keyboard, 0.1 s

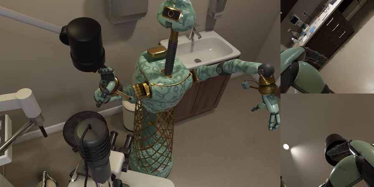R -93 382 386, -23 -27 -93, 7 -96 26, 81, tips 13 -10 103, 18 89 104, 3 90 105. L 519 678 528, 0 100 0, -39 0 92, 81, tips 13 10 103, 18 -89 104, 3 -90 105. Camera 1891, 2 72 69, 100 -3 0

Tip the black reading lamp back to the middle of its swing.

R> d3 r6
